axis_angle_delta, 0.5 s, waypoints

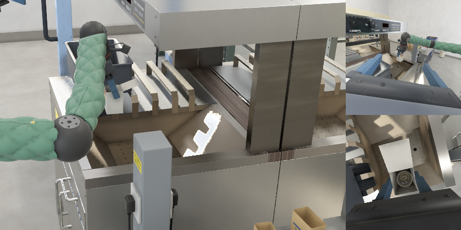R 832 121 393, 31 -5 -95, -9 -100 2, 55. L 536 490 600, 58 -81 -7, -81 -56 -17, 110. Camera 443 -1615 1149, 29 85 -43, 95 -31 3

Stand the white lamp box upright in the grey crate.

right position: -4.7 13.4 9.0; rotation: 0.23 0.04 0.97 4.8; gripper: 5.1
left position: 0.0 0.0 0.0; rotation: 0.80 -0.60 0.09 0.1
